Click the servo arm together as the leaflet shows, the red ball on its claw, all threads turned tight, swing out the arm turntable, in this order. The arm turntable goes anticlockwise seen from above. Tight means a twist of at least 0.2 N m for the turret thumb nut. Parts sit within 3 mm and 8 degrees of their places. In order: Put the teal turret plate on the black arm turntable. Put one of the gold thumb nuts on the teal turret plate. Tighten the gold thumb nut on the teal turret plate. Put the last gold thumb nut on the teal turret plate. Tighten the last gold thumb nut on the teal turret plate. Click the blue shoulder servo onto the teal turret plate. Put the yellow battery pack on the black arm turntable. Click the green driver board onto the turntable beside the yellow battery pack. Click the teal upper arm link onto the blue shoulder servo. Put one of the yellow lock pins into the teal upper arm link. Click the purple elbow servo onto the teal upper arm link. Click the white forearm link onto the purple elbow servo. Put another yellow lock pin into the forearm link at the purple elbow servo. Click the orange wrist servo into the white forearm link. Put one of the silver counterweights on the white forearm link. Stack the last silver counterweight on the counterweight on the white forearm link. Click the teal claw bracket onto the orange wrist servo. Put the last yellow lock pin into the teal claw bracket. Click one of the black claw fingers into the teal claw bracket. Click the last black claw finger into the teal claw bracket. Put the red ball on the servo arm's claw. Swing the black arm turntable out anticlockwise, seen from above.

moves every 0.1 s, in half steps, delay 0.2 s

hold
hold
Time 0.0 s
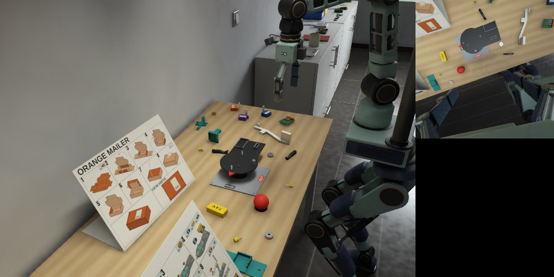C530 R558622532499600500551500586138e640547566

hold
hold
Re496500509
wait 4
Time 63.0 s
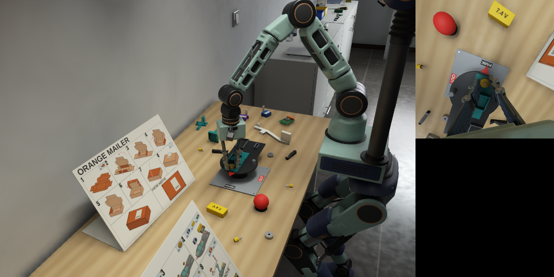C530 R510692533500600500400500492024e570562559

R500500500502612502500
R500498500500610502500
R500498500500612500500
R500500500500612500500
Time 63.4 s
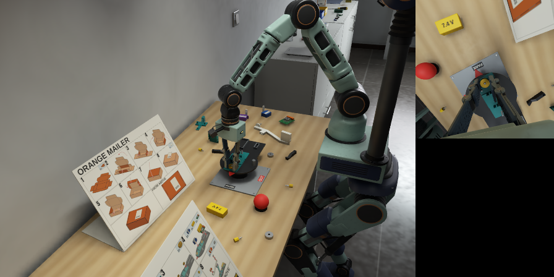C530 R510692533500600501427499569024e571561551

R500500500502610502500
R502498500502612502500
R500498500500602500500
R500498500500592500500
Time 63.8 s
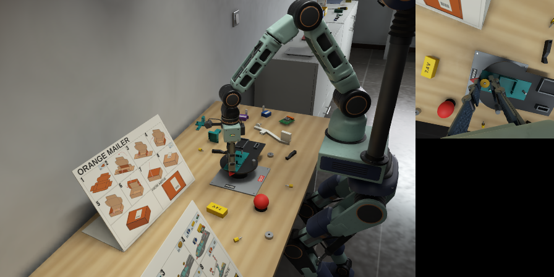C530 R510692534500600500502500600024e571560545

R500498500500592500500
R500498498500592502500
R500498498500580502500
R500498498502560500500
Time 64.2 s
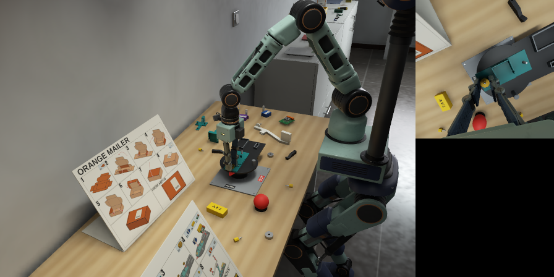C530 R510692534500600500568500574024e572560540

R498498500500534500500
R498498500500514502500
R498498500500506502500
hold
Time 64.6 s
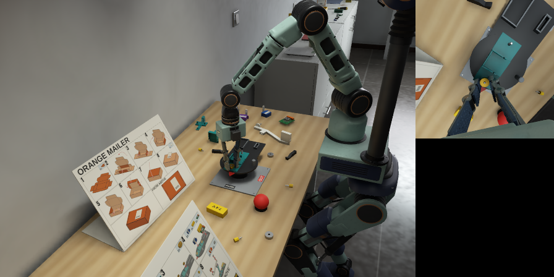C530 R511692533500600500593500537023e572560536

hold
R498498500500502500510
R498498500500502500509
hold
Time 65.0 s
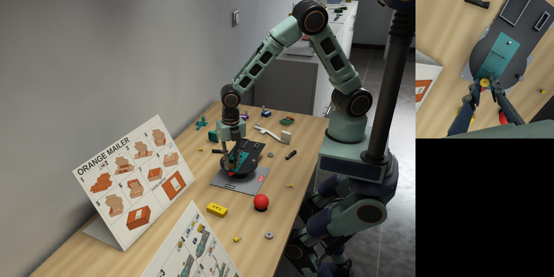C530 R511692533500600500594500535023e573560536

hold
hold
hold
R503478504498500500500
R505454509496502503500
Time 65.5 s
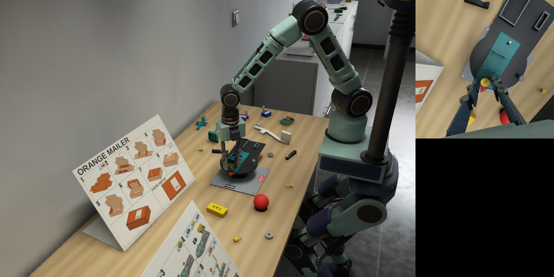C530 R510692533500600500594500534032e573560536

R514452532487510506500
R524464557475516507508
R534474584461522509500
R544482601453526510500
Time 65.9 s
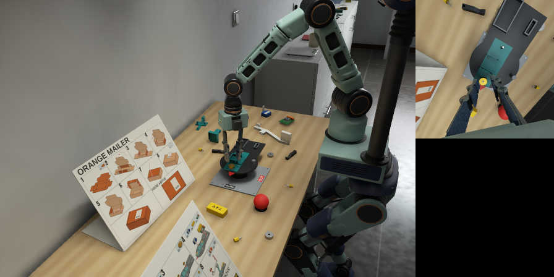C530 R512684538497600493596505529032e579556540

R547492611451526509500
R545500613448526507500
R545506613448526505500
R546510615448524503500
